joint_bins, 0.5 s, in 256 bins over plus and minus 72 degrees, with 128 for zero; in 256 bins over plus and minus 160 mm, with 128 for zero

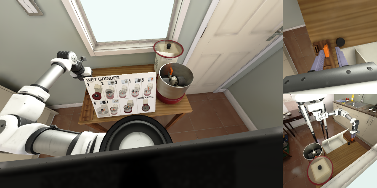R joints -82 92 94 94 90 77 -11, 717 316 903, 16 -1 -99, 0 -100 1, 33. Torso joints 655. Base. Head -6 58. Camera 238 -8 1432, 52 -6 -85, -11 -99 0

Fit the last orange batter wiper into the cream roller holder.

126 127 128 126 128 128 132 77 128 128 128 128 128 128
